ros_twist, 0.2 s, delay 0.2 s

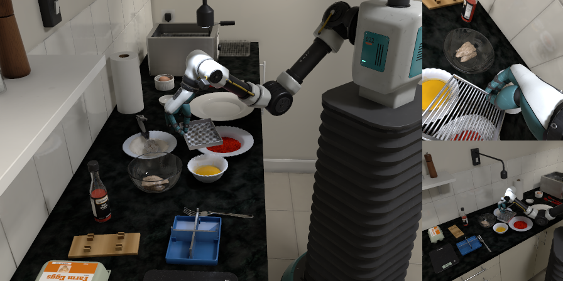R 562 -328 125, -14 9 -99, 93 -33 -16, 0, tips 15 41 124, 24 53 126, 6 53 124, -10 43 56, -22 41 51. Base. Camera 1207 774 818, -49 -71 -50, -82 58 -3

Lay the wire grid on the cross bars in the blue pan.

twist: {linear: {x: -0.004, y: -0.001, z: 0.002}, angular: {x: 0.00, y: 0.00, z: 0.00}}
gripper: {position: 0.000}
thumb: {thumb_x: 0.000, thumb_y: 0.000, thumb_z: 0.000}
index: {index_x: 0.000, index_y: 0.000, index_z: 0.000}
middle: {middle_x: 0.000, middle_y: 0.000, middle_z: 0.000}
ring: {ring_x: 0.000, ring_y: 0.000, ring_z: 0.000}
little: {little_x: 0.000, little_y: 0.000, little_z: 0.000}
cmd_vel: {linear: {x: 0.158, y: 0.055}, angular: {z: 0.30}}
